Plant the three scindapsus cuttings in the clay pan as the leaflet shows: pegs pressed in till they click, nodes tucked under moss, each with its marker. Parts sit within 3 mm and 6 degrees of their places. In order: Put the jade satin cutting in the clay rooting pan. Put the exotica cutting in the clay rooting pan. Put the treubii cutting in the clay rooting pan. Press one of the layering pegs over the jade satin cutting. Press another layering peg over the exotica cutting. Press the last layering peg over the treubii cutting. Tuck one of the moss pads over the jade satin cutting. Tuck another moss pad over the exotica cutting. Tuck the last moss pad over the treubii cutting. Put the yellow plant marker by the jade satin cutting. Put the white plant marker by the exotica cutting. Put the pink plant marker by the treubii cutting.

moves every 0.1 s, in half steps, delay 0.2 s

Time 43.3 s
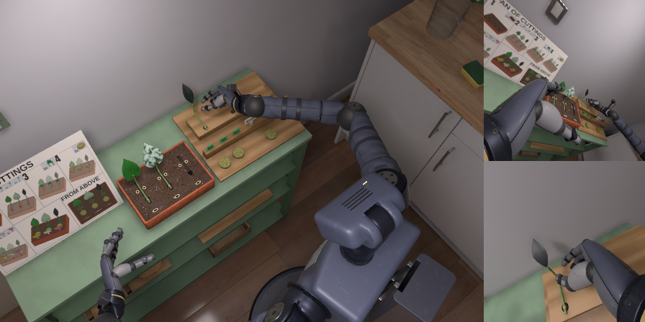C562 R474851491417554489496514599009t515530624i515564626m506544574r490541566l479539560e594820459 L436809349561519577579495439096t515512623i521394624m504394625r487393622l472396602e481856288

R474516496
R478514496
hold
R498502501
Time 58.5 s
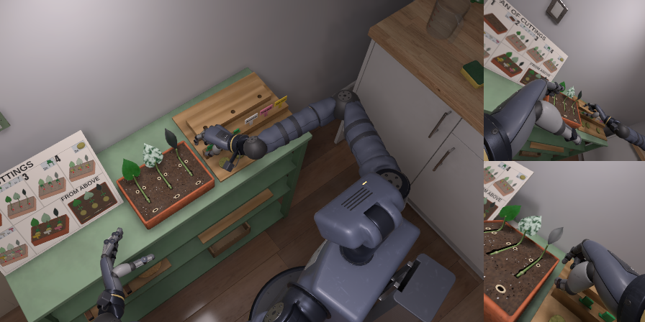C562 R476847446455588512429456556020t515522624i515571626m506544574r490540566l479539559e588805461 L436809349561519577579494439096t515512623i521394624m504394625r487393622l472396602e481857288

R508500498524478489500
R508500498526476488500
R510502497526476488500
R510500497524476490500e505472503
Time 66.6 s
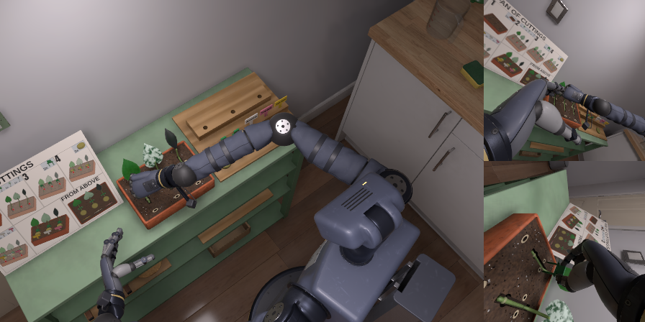C562 R426845412457570558419499441008t515530624i516562625m507545563r490543556l478542551e537788427 L436809349561519577579494439096t515512623i521394624m504394625r487393622l472396602e481857288

hold
R500498500
hold
hold
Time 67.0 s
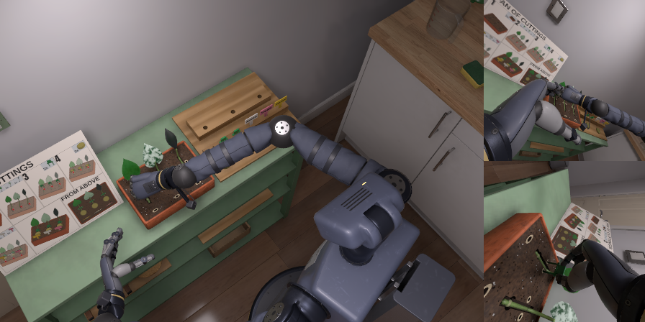C562 R426847412457569558419499441008t515530624i516562625m507545563r490543556l478542551e537791427 L436809349561519577579494439096t515512623i521394624m504394625r487393622l472396602e481857288

R500508500t503520493i503481493
R502518499t503521493i503480493e501522502 Le500498500
R502522499t503522492i503479492e503528503
R501522502e502526501
R501526502e502522499
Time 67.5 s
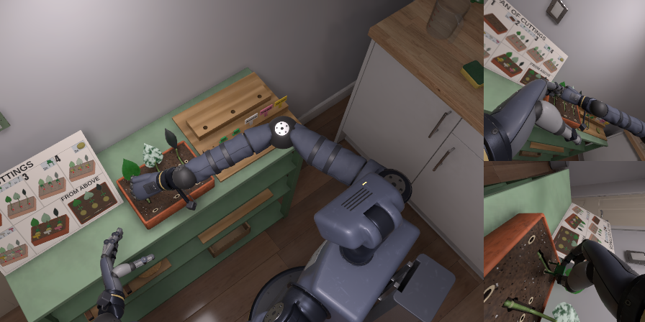C562 R426849412457570558419499441008t515531624i516562625m507545563r490543556l478542551e537794428 L436809349561519577579494439096t515512623i521394624m504394625r487393622l472396602e481856288

R501526502e499518498
R502528501e500524500
R501530504499502498500e502528499
R499524504
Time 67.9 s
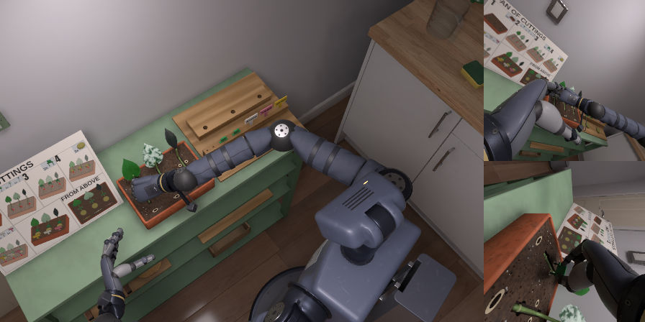C562 R426852412457569558419499441007t513531623i515562625m507545563r490543556l478542551e537797428 L436809349561519577579495439096t515512623i521394624m504394625r487393622l472396602e482856288

hold
hold
hold
hold
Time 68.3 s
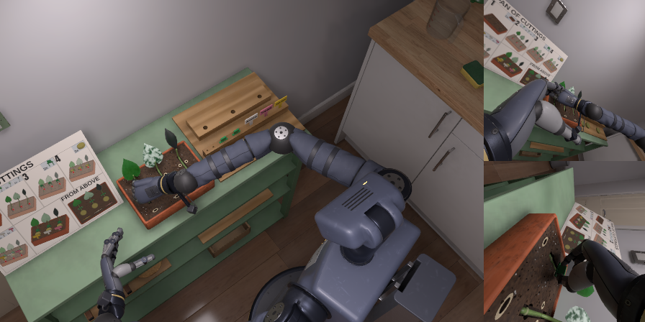C562 R426855412457569558419499442007t514531623i515562625m507545563r490543556l478542551e537800427 L436809349561519577579495439096t515512623i521394624m504394625r487393622l472396602e481856288

R501502502t505518494i503481493
R499494502t505514496i503485495
Rt504511497i502488496
R500496500t502509498i501490497
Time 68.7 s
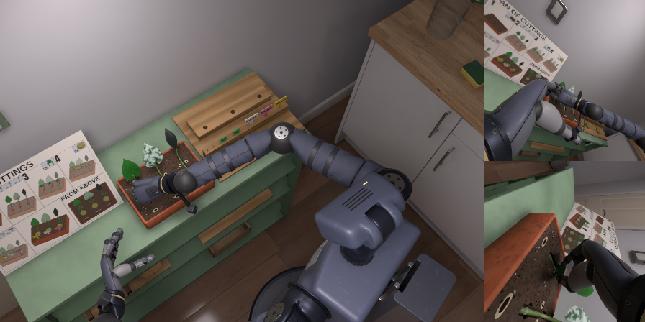C562 R426854412458570558419499442007t515531624i515562625m507545563r490543556l478542551e537800427 L436809349561519577579494439096t515512623i521394624m504394625r487393622l472396602e481856288

Rt501508498i500492497
Rt501507498i501493498
Rt501507499i501494499r500500501
Rt501506499m500500501l500500501
Ri501494499m500500502
Rr500499501l501499501
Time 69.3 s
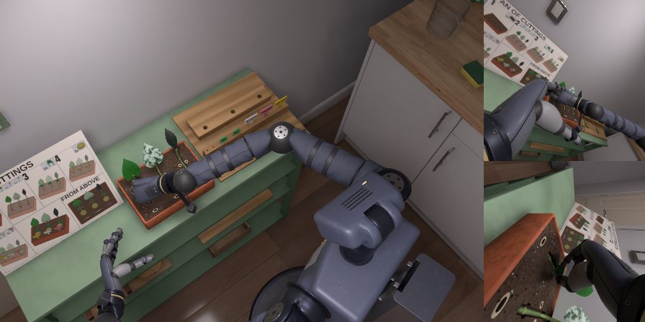C562 R426854412458570558419499442009t516529624i516562625m507545563r490543556l478542551e537799427 L436809349561519577579494439096t515512623i521394624m504394625r487393622l472396602e481856288

Rt500504499i500496499
R500500500t500501500i500499500m500500499r500500501l501500500
Rt500499500i500501500r500501499l500501499
R503490497t500498500i500502500
R509476495t500497500i500504500
R522470497t500496500i500504500
R539470503t500495500i500507500m500500502r500499502l501498503
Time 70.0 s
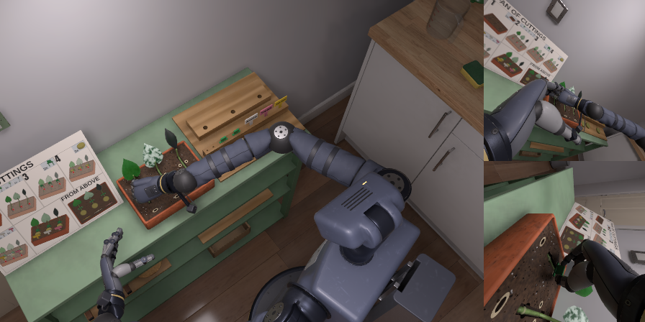C562 R426853412458570558419499442011t516528625i516564626m507545563r490543557l478542551e537799428 L436809349561519577579494439096t515512623i521394624m504394625r487393622l472396602e481856288

R562478517m500500506r500497504l500499503
R582484529t499498500m499500507r500498506l501498505
R593488538i499501500m499500506r500499503l500499504e572480570 Le498500501
R594490542m500499505r500500502l500499502
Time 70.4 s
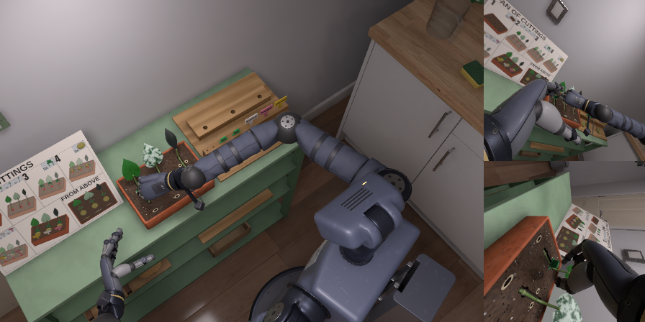C562 R435847413458569558419499442019t516523625i516570626m507545565r490542558l478540553e543795436 L436809349561518577579494439096t515512623i521394624m504394625r487393622l472396602e481856288

R594494547m500499504r500500502l500500502
R591498552
R590502554r500500502
R588502557r500500502l501500502e588490540
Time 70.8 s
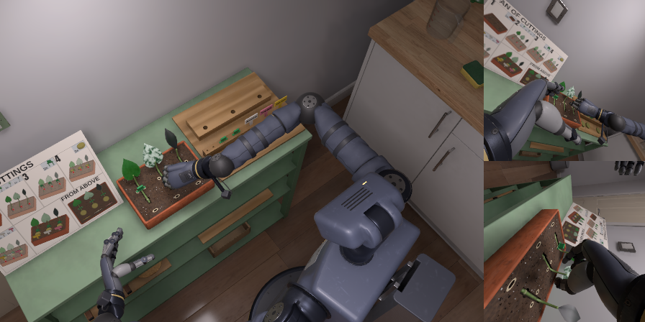C562 R455845422457569558419499442020t515522625i515572626m506543573r490540562l478539557e560792450 L436809349561518577579494439096t515512623i521394624m504394625r487393622l472396602e481857288

R587502559r500500502e595488536
R586504562r500500502e599494530
R584508564e597492523
R581508565499502498500e597494516
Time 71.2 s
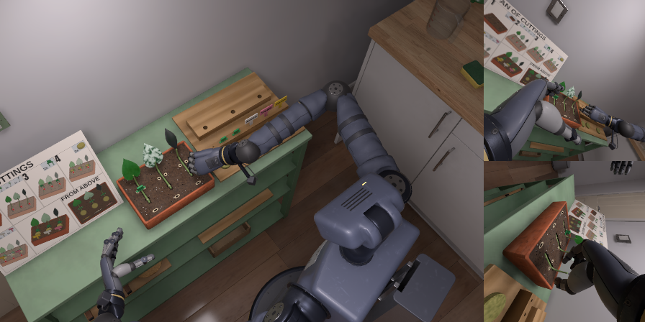C562 R474845434457569558419499442020t515522625i515572626m506543574r490540565l479539559e581791460 L436809349561518577579494439096t515512623i521394624m504394625r487393622l472396602e481857288

R571510560
R558510553
R542506542
R527504527
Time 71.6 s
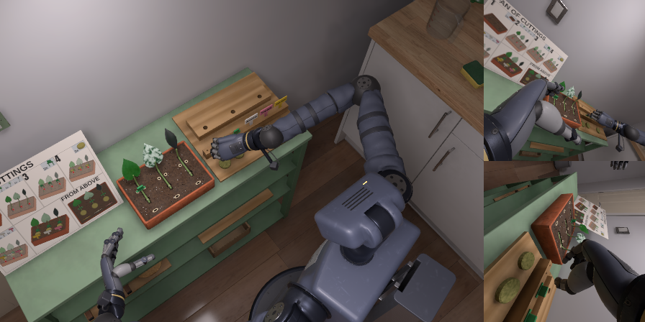C562 R492847447458570558418499442020t515522625i515572626m506543574r490540566l479539560e602791464 L436809349561519577579494439096t515512623i521394624m504394625r487393622l472396602e481857288

R512502513
R504502505
hold
hold
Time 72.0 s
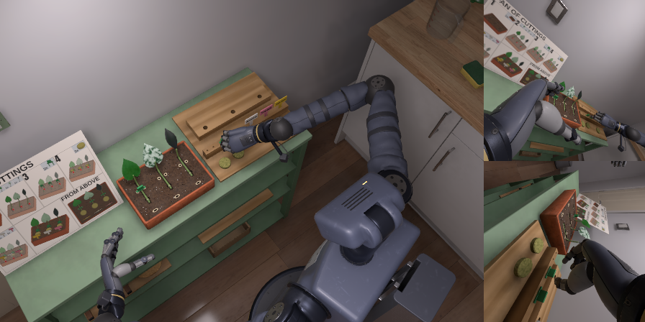C562 R498848454458570558418499442020t515522625i515572626m506543574r490540566l479539560e610790464 L436809349561519577579495439096t515512623i521394624m504394625r487393622l472396602e481857288

hold
R494510506502500499500
R486522515
R483528520
R484528522
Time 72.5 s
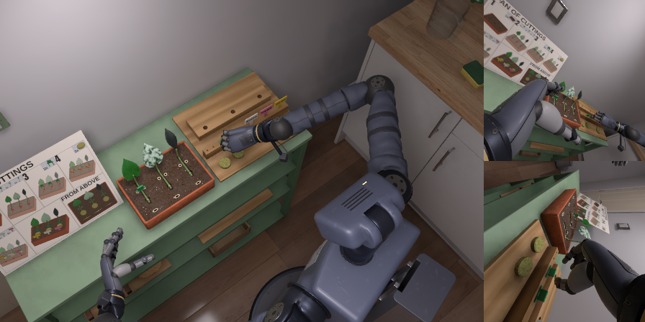C562 R497849455459570559418500442020t515522625i515572626m506543574r490540566l479539560e608791464 L436809349561519577579495439096t515512623i521394624m504394625r487393622l472396602e481857288

R485524519
R488518516
R494510508
hold
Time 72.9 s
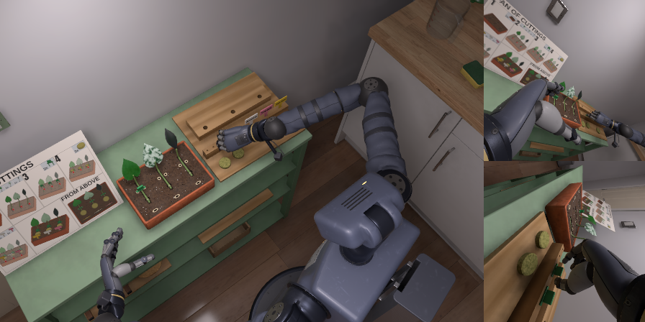C562 R494855459459570559418500442020t515522625i515572626m506543574r490540566l479539560e605794464 L436809349561519577579494439096t515512623i521394624m504394625r487393622l472396602e481857288

hold
Rt500505500i500494500
Rt500506500i500493500
Rt500506500i500493500
Rt500505500i500492500
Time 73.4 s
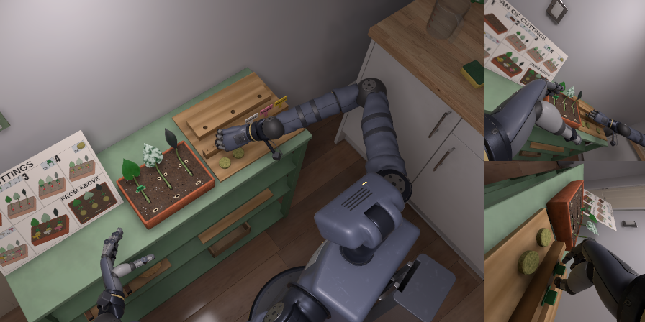C562 R493856460459569559418500442019t515523625i515571626m506543574r490540566l479539560e605794464 L436809349561519577579494439096t515512623i521394624m504394625r487393622l472396602e481857288

Rt500505500i501492500
Rt500505500i501492500
Rt500506498i501493497r500500499
Rt501512496i502488495m500500497r500500497l500500498
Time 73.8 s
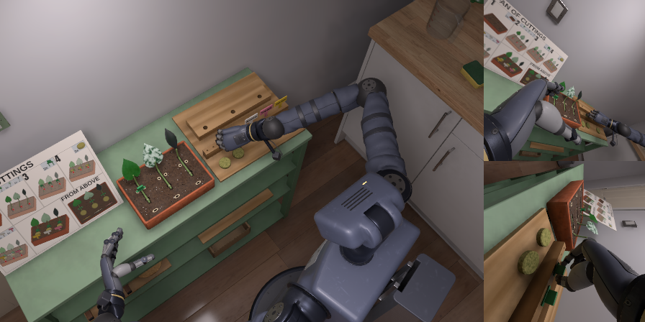C562 R493856460459569559418500442009t515529625i515563627m506543574r490540566l479539560e605794464 L436809349561519577579494439096t515512623i521394624m504394625r487393622l472396602e481857288

Rt502517494i503483493
Ri503484494m500500497r500500497l501500497
Rt502517495m500500497r500500497
Rm500500497l501501498
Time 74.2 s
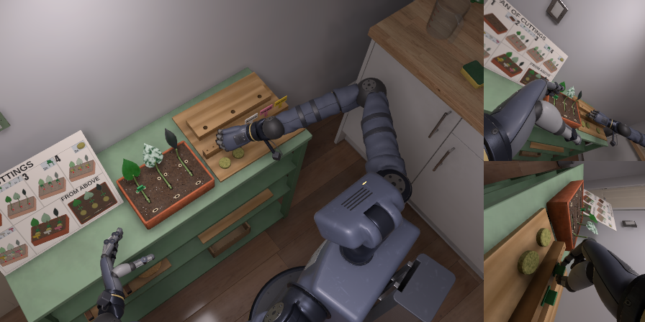C562 R493856460459570559418500442008t515530624i516561626m506544571r490540563l479539558e605794464 L436809349561519577579494439096t515512623i521394624m504394625r487393622l472396602e481857288

Rm500500497r500500497l500500498
R500498500
R500482500m500500497r500500497l500500498
R500462500
R497448497m500500497r500501497l500501498
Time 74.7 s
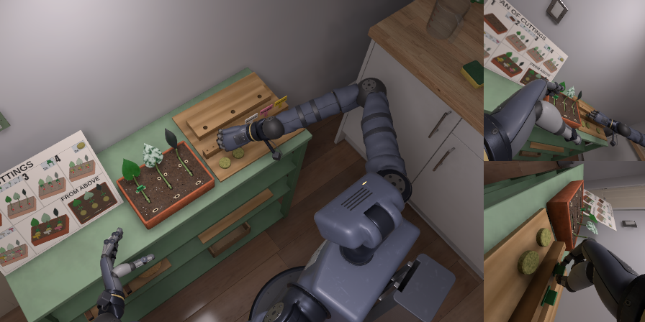C562 R493855460459570559418500442008t515530624i516561626m506544568r490540560l479540555e605793464 L436809349561519577579494439096t515512623i521394624m504394625r487393622l472396602e481857288

R487446491e489458497
R460458472m500501497l500501498
R433472453
R417482442r499501499l500501499
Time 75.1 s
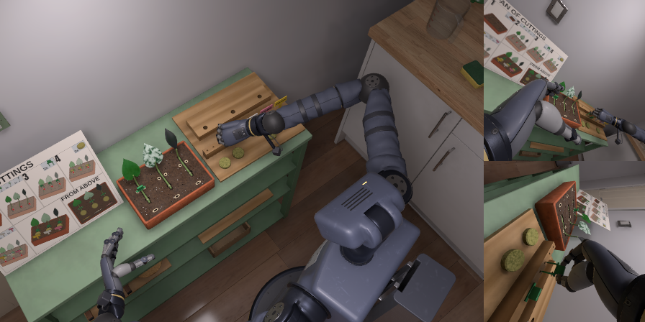C562 R492846459458569559418500442008t515530624i516561626m506544565r490541557l478541553e605787464 L436809349561519577579495439096t515512623i521394624m504394625r487393622l472396602e481857288

R412488437500498500500
R411492435
R414496436e400500468
R412500437e402500461
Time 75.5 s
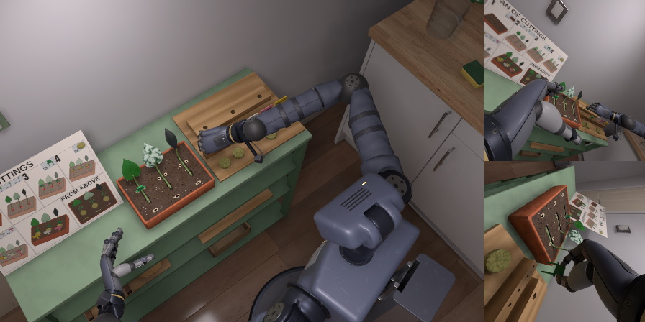C562 R475841448458570558419500442008t515530624i516561626m506545563r490542556l478542551e586785461 L436809349561519577579494439096t515512623i521394624m504394625r487393622l472396602e481857288

R412504437500498500500e404506454
R419508441e416508452
R428508449
R447508462
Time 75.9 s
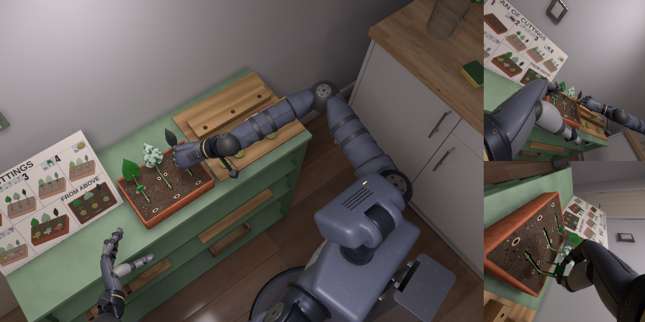C562 R453842432458570558419501441008t515530624i516561626m506545563r490542556l478542551e560786450 L436809349561519577579494439096t515512623i521394624m504394625r487393622l472396602e481856288

R468504476
R486502490
hold
R500500500
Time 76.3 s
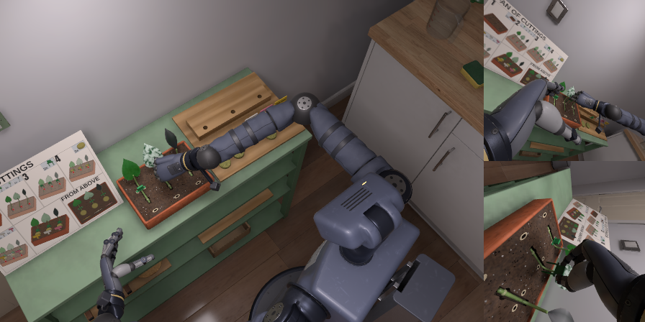C562 R443843425458570558419501441008t515530624i516561626m506545563r490542556l478542551e553788444 L436809349561519577579494439096t515512623i521394624m504394625r487393622l472396602e481857288

hold
hold
hold
R500508500501500504500
R499518498
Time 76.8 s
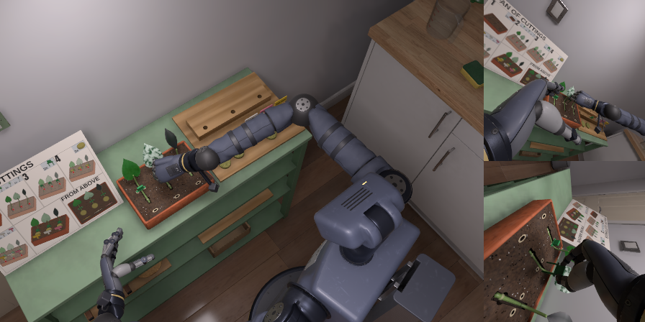C562 R443843425458570558419500441008t515530624i516561626m506545563r490542556l478542551e552788444 L436809349561519577579494439096t515512623i521394624m504394625r487393622l472396602e481857288

R499520498499500502500t503517495r500501500
R498516501
hold
hold
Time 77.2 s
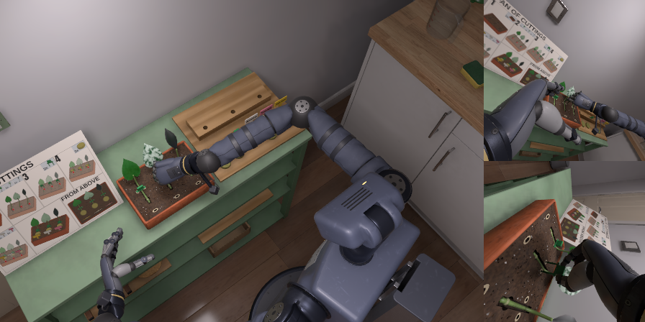C562 R443847424457569558419499441008t516530624i516561625m506545563r490542556l478542551e552791444 L436809349561519577579494439096t515512623i521394624m504394625r487393622l472396602e481857288

hold
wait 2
R502508499t503523492i503480492
R502518499t502524492i503478492
R500522500
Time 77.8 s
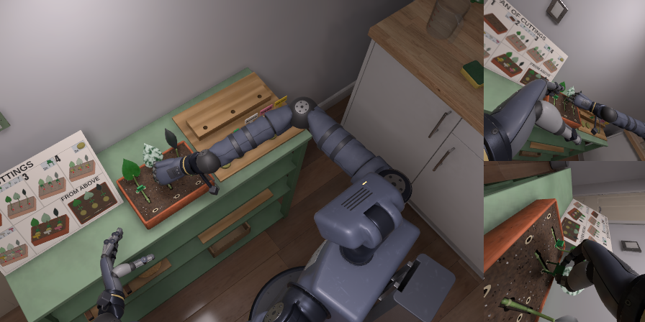C562 R443847425457569558419498441008t516530624i516561625m506545563r490543556l478542551e552793444 L436809349561519577579494439096t515512623i521394624m504394625r487393622l472396602e481857288

R500522500t503524491
R502526501
R501526502500500500500
R501528502t505522492i504476490
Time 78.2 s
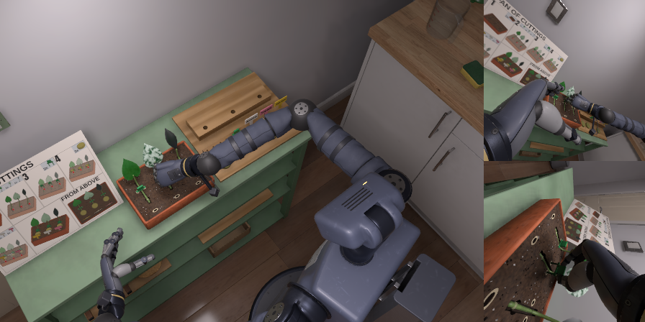C562 R443851424456569558419498441007t515531624i515562626m506545563r490543556l478542551e552795444 L436809349561519577579495439096t515512623i521394624m504394625r487393622l472396602e481857288

R502530501
R501524504
R501514504
hold
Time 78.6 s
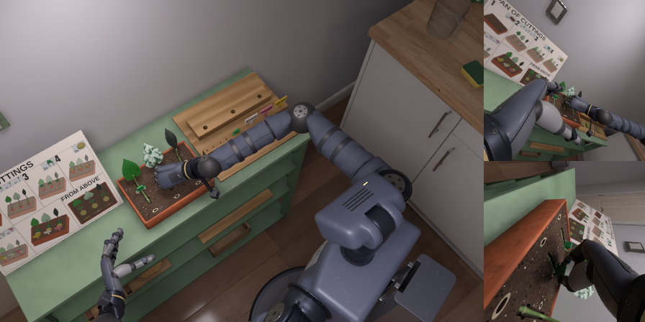C562 R443855424456568558419498441007t514531624i515562626m506545563r490543556l478542551e552798444 L436809349561519577579495439096t515512623i521394624m504394625r487393622l472396602e481857288

hold
hold
R501502502t506518495i503481494
R498494501t505514496i502485495
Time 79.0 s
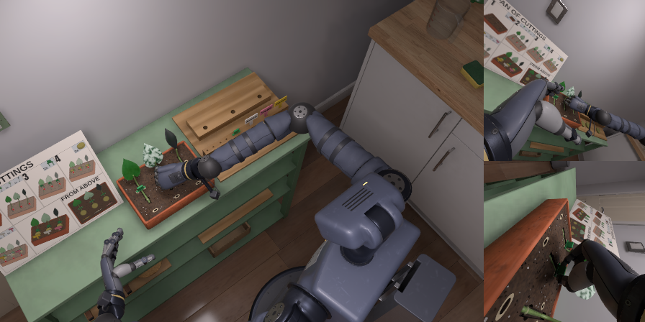C562 R443855424456568558419498441007t514531624i515562626m506545563r490543556l478542551e552799444 L436809349561519577579495439096t515512623i521394624m504394625r487393622l472396602e481857288

R498494501t505511497i502487496
Rt503510498i501490497
Rt502509498i501491498
Rt502508498i501492498
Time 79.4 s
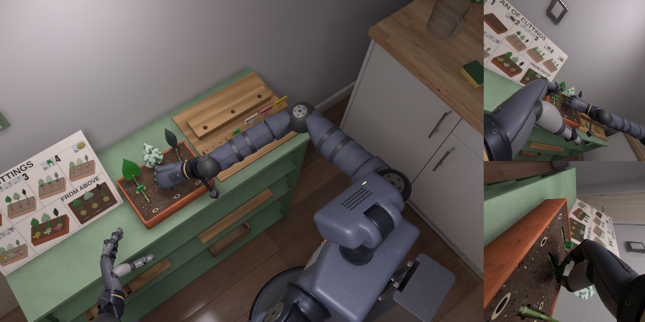C562 R443854424456569558419498441008t516530624i515561626m506545563r490543556l478542551e552798444 L436809349561519577579494439096t515512623i521394624m504394625r487393622l472396602e481857288

Ri501493498m500500501
Rt502507498m500500502r500500501l501500501
Rl501499501
Rt501507498i500494498m500500502r500500502
Rt501505499i501495499r500500501
Rt500502500i500498500m500500499r500500499l500501500
R502498499t500499500i500501500m500500499
R505486496t500498500i499502500r500500499e498486501
R509474495t500497500i499503500e501474504
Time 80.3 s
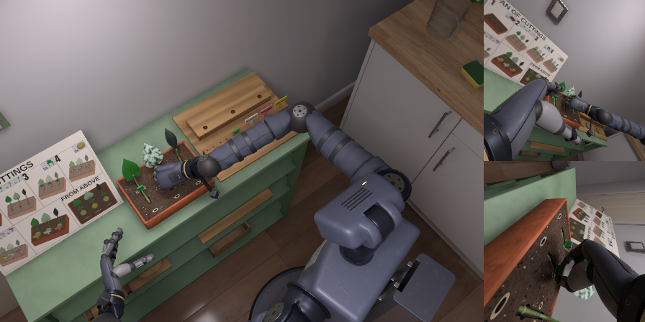C562 R443854424456569558419498441010t516528625i515563626m506545564r490542557l478542552e552797444 L436809349561519577579494439096t515512623i521394624m504394625r487393622l472396602e481857288

R523470501t500495500i500504500e517478516
R540472513t499494500i500508499m500501503r500499504l501498503e533478525
R562476533t499496500m500500504l500499503
R581482546499502498500m500499504r500499503l501497504
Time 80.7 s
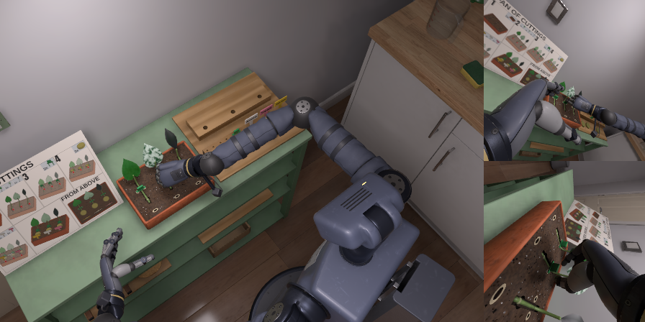C562 R446849424456569558419498441016t516525625i515566626m507545564r490542557l478542552e554794446 L436809349561518577579495439096t515512623i521394624m504394625r487393622l472396602e481857288

R590488554t499500500i500501500m500499507r500498504l501498503
R592492555m500499506l501499504
R592496555m500500505r500499503
R592500555r500500502e595486530
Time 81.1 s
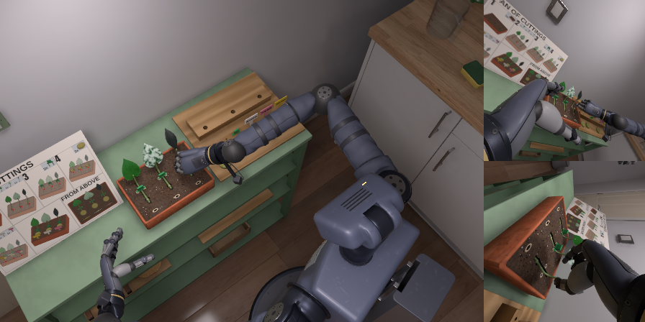C562 R466845436457569558419498442021t515522625i515572625m507544572r490540563l479539557e575790458 L436809349561519577579494439096t515512623i521394624m504394625r487393622l472396602e481857288

R593502557r500500502l500500501e601484523
R593502557499502498500e599492516
R592506555r500501501
R590506554
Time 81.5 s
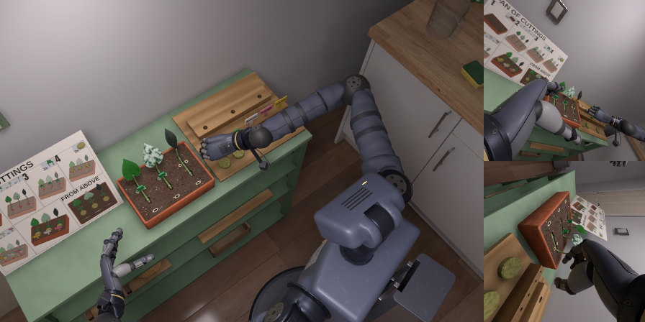C562 R484845447457569558419499442021t515522625i515572625m507544574r490540565l479539559e591788462 L436809349561518577579494439096t515512623i521394624m504394625r487393622l472396602e481856288

R584510550499500498500
R574510542
R554508532
R534504521
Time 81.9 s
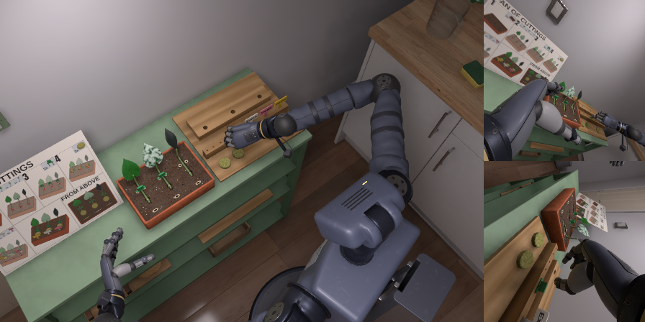C562 R503846458458569558418499442021t515522625i515572625m507544574r490540566l479539559e614788463 L436809349561519577579495439096t515512623i521394624m504394625r487393622l472396602e481856288

R516504512501502498500
hold
hold
hold
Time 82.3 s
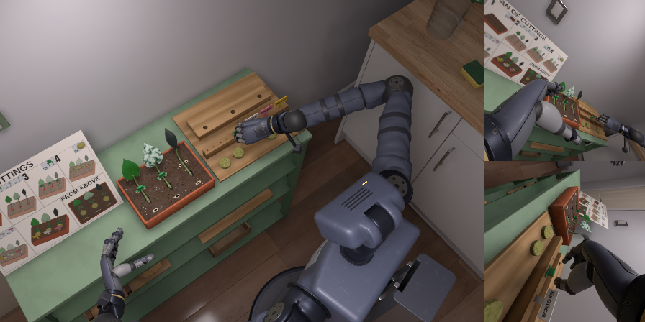C562 R510848462459569559418500443021t515522625i515572625m507544574r490540566l479539559e623788462 L436809349561519577579494439096t515512623i521394624m504394625r487393622l472396602e481856288

hold
R492510507
R484522515
R481528520
R481528520
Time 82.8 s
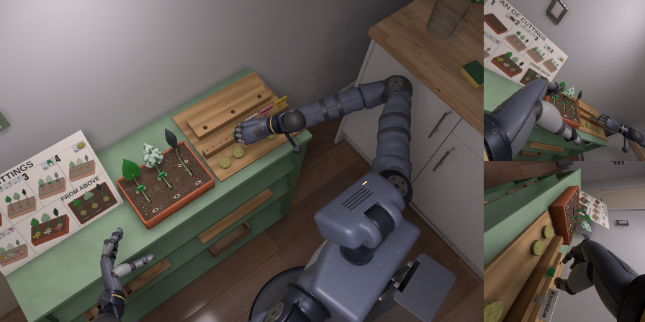C562 R509848462459570559418500443021t515522625i515572625m507544574r490540566l479539559e622789462 L436809349561519577579495439096t515512623i521394624m504394625r487393622l472396602e481856288

R485524519
R490518516
R494510508
hold
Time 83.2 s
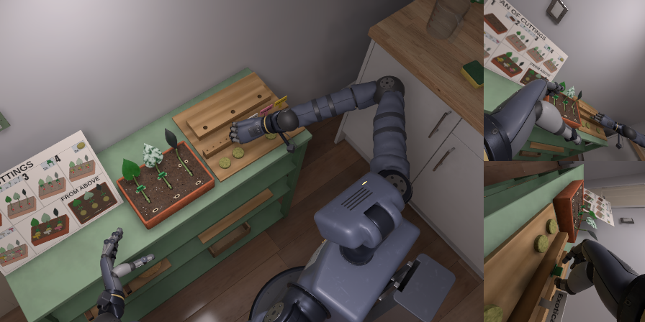C562 R505855467459570559418500443021t515522625i515572625m507544574r490540566l479539559e617791463 L436809349561519577579494439096t515512623i521394624m504394625r487393622l472396602e481856288

hold
Rt500505500i500495500
Rt500506500
Rt500506500i500494500
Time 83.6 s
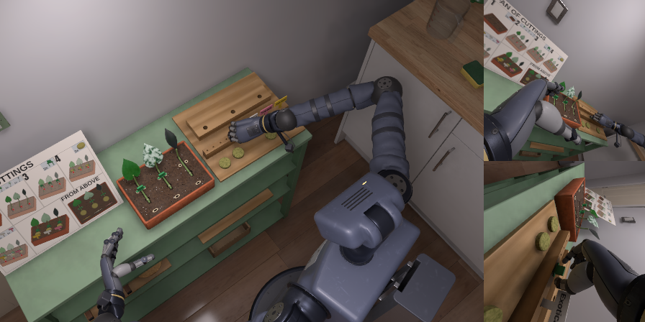C562 R504856468459570559418500443020t515522625i515572625m507544574r490540566l479539559e616791463 L436809349561519577579494439096t515512623i521394624m504394625r487393622l472396602e481856288

Rt500505500i500494500
Rt500505500i500494500
Rt500505500i500494500
Rt500502499i500498499
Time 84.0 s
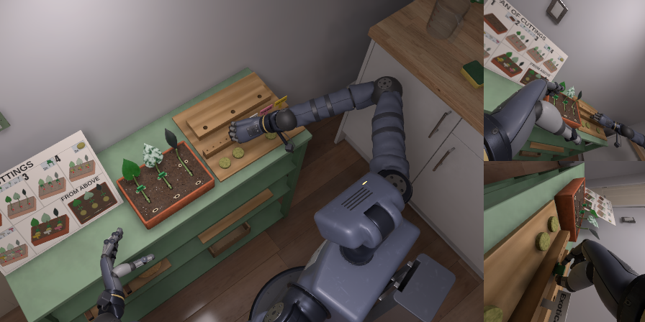C562 R504856468459570559418500443010t515529625i515565626m507544574r490540566l479539559e616791463 L436809349561519577579494439096t515512623i521394624m504394625r487393622l472396602e481856288

Rt501507498i501493498r500500499l500500499
Rt501513496i502487496m500500497r500500497l500500498
Rt502517495i503484495l501500497
Rm500500497r500500497
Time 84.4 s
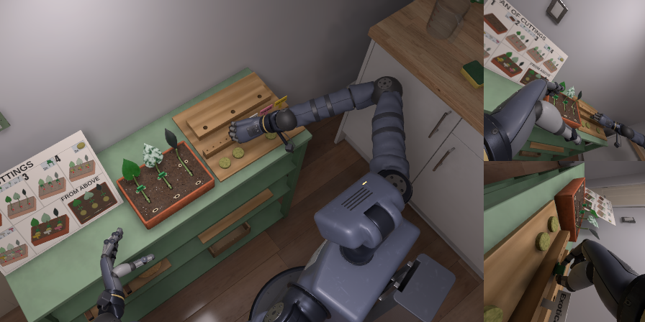C562 R504856468459570559418500443008t515530624i515563625m507544573r490540565l479539559e616791463 L436809349561519577579494439096t515512623i521394624m504394625r487393622l472396602e481856288

Rt502517495i503484495m500500497r500500497l501501497
Rm500500497
Rm500500497r500500497l500500498
Rm500500497r500500497l500500498
R500498500
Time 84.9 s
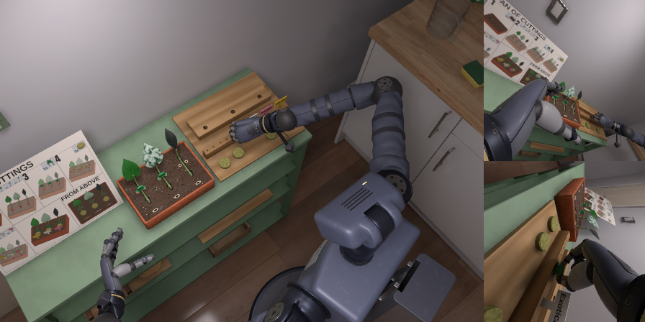C562 R504856468459570559418500443007t515530624i516562626m507544568r490540561l479540555e616791463 L436809349561519577579494439096t515512623i521394624m504394625r487393622l472396602e481856288

R500484500m500500497r500501497l500501498
R500466500
R498450499m500500497l500501498e501460498
R492446494
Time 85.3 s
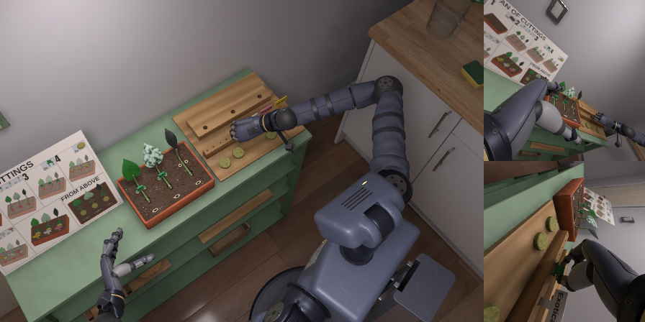C562 R504852468459570559418500443007t515531624i516562626m507544565r490541557l479540552e617789463 L436809349561519577579494439096t515512623i521394624m504394625r487393622l472396602e481856288

R468454478m500501498r499501499l500501499
R444470461498500499500
R426478449
R418480444500498500500
